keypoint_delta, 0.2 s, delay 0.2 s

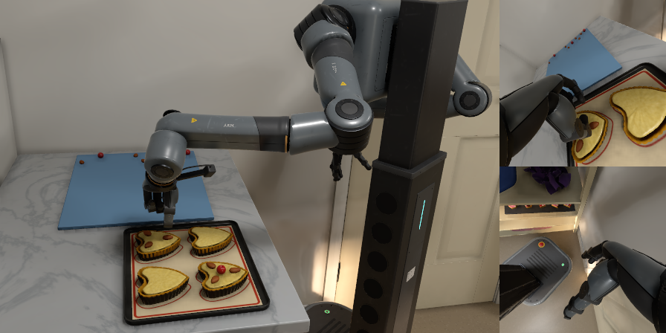R 365 650 1561, 37 84 -39, -75 52 41, 96, tips 17 -13 122, 29 106 123, 6 107 125, -18 107 121. L -166 550 1002, 0 100 0, 35 -1 -94, 11, tips 17 -26 108, 26 -65 109, 6 -43 75, -13 -40 66. Base. Camera 1432, 1 38 92, 100 -4 0

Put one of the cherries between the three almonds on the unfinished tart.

R500500500 L496491597502500497499500506t500501500i500501500m500500500r500500500 B500500500
